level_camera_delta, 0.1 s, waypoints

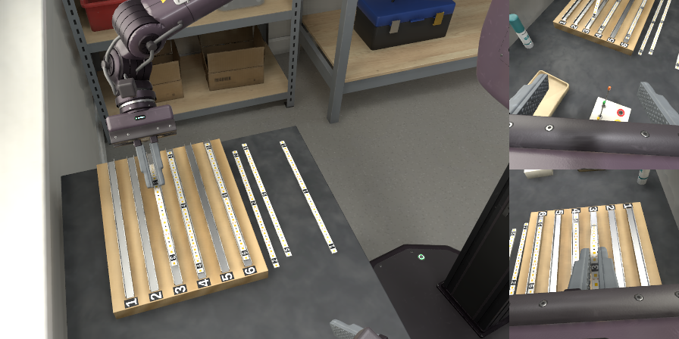R -178 624 552, 23 61 -76, -96 0 -29, 9. L 54 571 221, -52 60 60, 78 5 62, 110. Camera 743, -1 74 68, 100 1 0

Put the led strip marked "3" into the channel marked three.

R500512500500500500491 L500500500
